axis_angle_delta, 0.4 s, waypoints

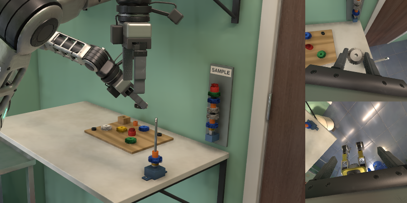R 382 -128 1226, 0 0 -100, 0 -100 0, 110. L 495 293 1056, 70 7 -71, 10 -100 0, 42. Base. Camera 225 -895 1402, 24 93 -27, 97 -25 3

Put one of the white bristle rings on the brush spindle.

right position: 0.0 0.0 0.0
left position: 2.1 -8.8 1.0; rotation: -0.05 -0.03 -1.00 6.1; gripper: 3.2
base: 0.0 0.0 0.0
